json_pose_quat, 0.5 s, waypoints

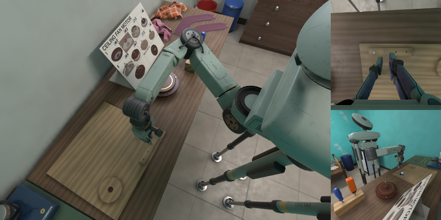R 512 247 876, -11 3 -99, -12 99 4, 16. Base. Camera 310 399 1602, 27 -38 -88, -82 -57 -1
{"arm": {"position": [0.512, 0.247, 0.876], "rotation": [0.053, 0.059, -0.997, -0.017], "gripper": 0.016}, "base": [0.000, 0.000, 0.000]}

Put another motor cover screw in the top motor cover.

{"arm": {"position": [0.509, 0.248, 0.819], "rotation": [0.086, 0.089, -0.992, 0.010]}}
